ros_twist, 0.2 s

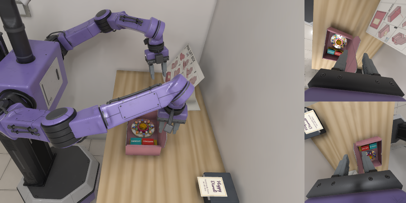R 625 -234 247, 0 12 -99, -100 5 0, 40. L 593 56 277, 19 -9 -98, 95 28 15, 45. Base. Camera 512 -731 840, 6 73 -68, 100 0 10

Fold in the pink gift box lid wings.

right_twist: {linear: {x: 0.005, y: 0.015, z: -0.118}, angular: {x: -0.05, y: 0.05, z: 0.19}}
right_gripper: {position: 0.040}
left_twist: {linear: {x: 0.077, y: 0.049, z: -0.172}, angular: {x: -0.01, y: 0.54, z: -0.73}}
left_gripper: {position: 0.045}
cmd_vel: {linear: {x: 0.000, y: 0.000}, angular: {z: 0.00}}
